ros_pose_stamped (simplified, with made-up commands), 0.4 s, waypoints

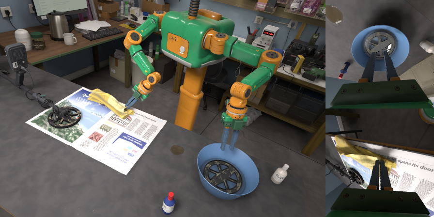R 352 -87 35, 32 -44 -84, -18 84 -51, 3. L 295 449 140, 15 19 -97, -76 65 1, 24. Camera 898 605 721, -61 -50 -61, -70 71 11
right_pose: {position: {x: 0.3525, y: -0.0867, z: 0.0347}, orientation: {x: -0.131, y: 0.950, z: -0.249, w: 0.132}}
right_gripper: {position: 0.0030}
left_pose: {position: {x: 0.2949, y: 0.4491, z: 0.1398}, orientation: {x: -0.416, y: 0.901, z: 0.056, w: 0.108}}
left_gripper: {position: 0.0240}

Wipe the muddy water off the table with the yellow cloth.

right_pose: {position: {x: 0.3544, y: -0.0854, z: 0.0424}, orientation: {x: -0.124, y: 0.950, z: -0.250, w: 0.139}}
right_gripper: {position: 0.0000}
left_pose: {position: {x: 0.2965, y: 0.4412, z: 0.1401}, orientation: {x: -0.400, y: 0.908, z: 0.052, w: 0.117}}
left_gripper: {position: 0.0500}
